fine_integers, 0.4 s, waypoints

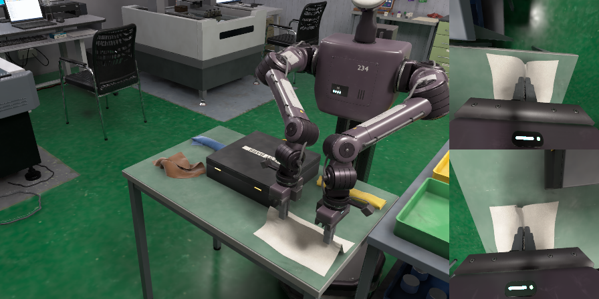R 586 -12 58, 0 0 -100, -99 15 0, 2. L 610 141 57, 0 0 -100, 99 -15 0, 2. Base. Camera 1462 352 797, -73 -49 -48, -56 83 1
58648,-1214,5772,20509,-23772,39,214,61041,14134,5733,23814,20460,3,207,0,0,0

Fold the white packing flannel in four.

58685,-1262,8998,20513,-23773,28,150,61030,14161,9088,23822,20457,13,104,-9,4,-1
